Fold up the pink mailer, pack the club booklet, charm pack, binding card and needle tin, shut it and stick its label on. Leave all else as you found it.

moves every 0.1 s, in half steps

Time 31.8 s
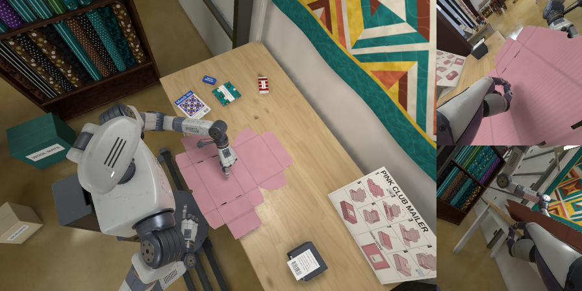C566 R456820294502576565502435576000t533578595i528610621m505541564r490538559l478538555e417741209 L500792352498600499453500588000t533422594i528395623m506459564r490462559l478463555e419758399

R502500499498500501500 L456536478506498492500
L475550487i501496499
L487548493500500500500e476508484
L492546496
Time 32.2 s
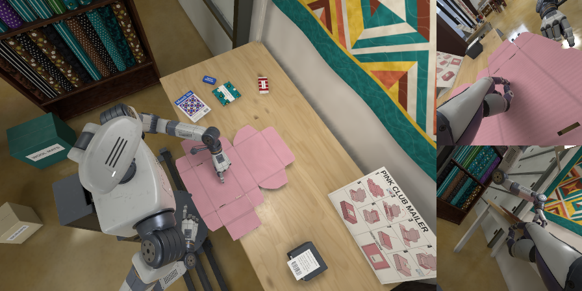C566 R457820294502577564503436577000t533578595i528610621m505541564r490538559l478538555e417740208 L495801350500600500453500588000t533422594i529390622m506459564r490462559l478463555e410760397

L495540497
L497528499
L496526499
hold
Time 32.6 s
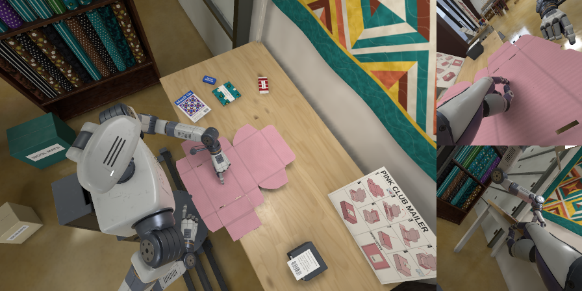C566 R456820294502577564502436577000t533578595i528610621m505541564r490538559l478538555e417740208 L495803350502600497453504588000t533422594i529386620m506459564r490462559l478463555e408760396

hold
Li500505502
hold
Li499506502
R504500499 Li499507502
Li499508503
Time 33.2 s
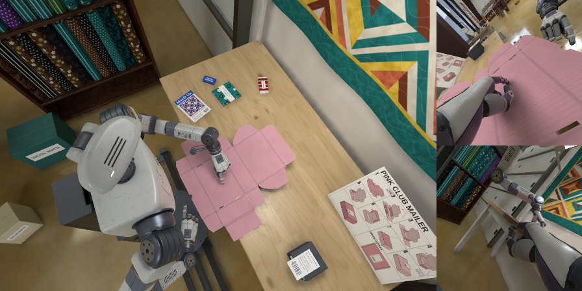C566 R456820294502577564503436577000t533578595i528610621m505541564r490538559l478538555e417740208 L495803349502600496453505588000t533422594i529387620m506459564r490462559l478463555e408760396

Li499507503
Li500507503
Li500508503
Li499509503
R513506500
R531516499 Li499510504
R545518505
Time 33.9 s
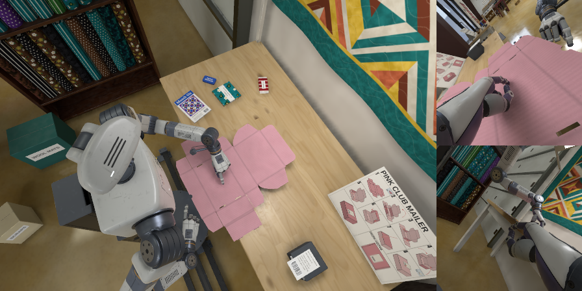C566 R459821294502577564502436577000t533578595i528610621m505541564r490538559l478538555e418742209 L495803349502600496453505588000t533422594i529388620m506459564r490462559l478463555e408760396

R549510516
R540496521 Li499511504
R526482515
R514464510500502500500
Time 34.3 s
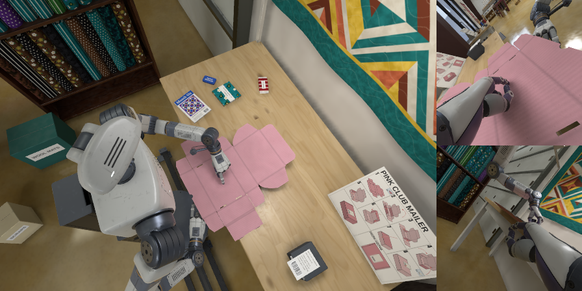C566 R466822297502576565503435576000t533578595i528610621m505541564r490538559l478538555e423745210 L495802349502600496452505588000t533422594i528388621m506459564r490462559l478463555e408760396

R509444508500504500500 Li501511504
R512432511498510501500l500500499e483466472 Li501512504
R514428512496516499500e477462474
R519434515489518499500
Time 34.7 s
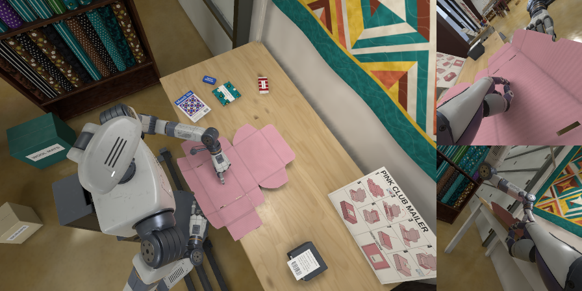C566 R468811298505576564507436576000t533578595i528610621m505541564r490538559l478538554e420740206 L496802349502600496452505588000t533422594i528389621m506459564r490462559l478463555e408760396

R527436519482518502500 Li501512503
R534444523476512503500
R538454522474504504500l500500501e595488435 Li501513503
R542464520478498503500e596504453 Li501513504
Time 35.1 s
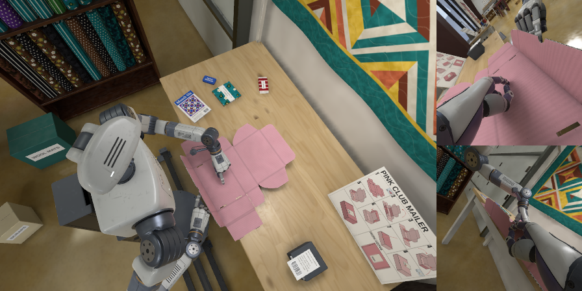C566 R473799302509585552516447583000t533578595i528610621m505541564r490538559l478537554e427735197 L496802349502600496452505588000t533422594i528389620m506459564r490462559l478463555e408760396

R547470523478494503500e559524494
R555480529472492504500e517552541 Li501514504
R563492528466492504500e506574572 Li501513504
R568508525462494506500
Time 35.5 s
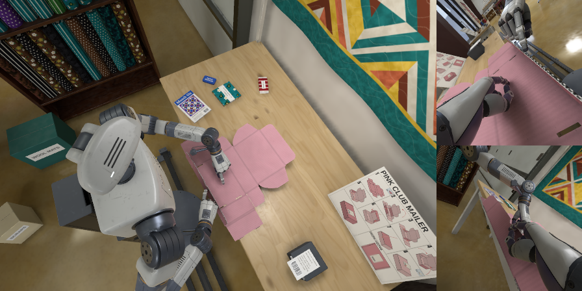C566 R481795306506591541513459590000t533578595i529609621m505541564r490538559l478537554e434743201 L496802349502600496452505588000t533422594i528389621m506459564r490462559l478463555e408760396

R562518518466494506500i499500500
R540516508478498505500 Li501514505
Ri497499501 Li501515505
Ri496499501
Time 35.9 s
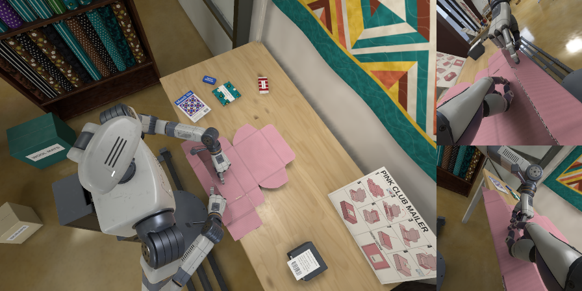C566 R490796309502597525510475596000t533578595i533611620m505541564r490538559l478537554e439752209 L496802349502600496452505588000t533422594i529389621m506459564r490462559l478463555e408760396

hold
Ri495497502
Ri494497502
Ri494497502 Li501515504
Ri494498501
Ri493497501
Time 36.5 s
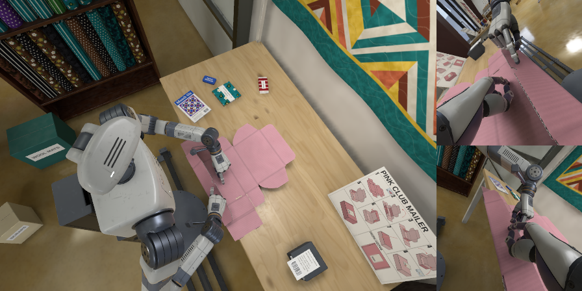C566 R490796308503597525510475596000t533578595i532611621m505541564r490538559l478537554e439752209 L496802349502600496452505588000t533422594i528389621m506459564r490462559l478463555e408760396

Ri493497501 Li501516504
Ri492497501
Ri492497501
Ri492496501
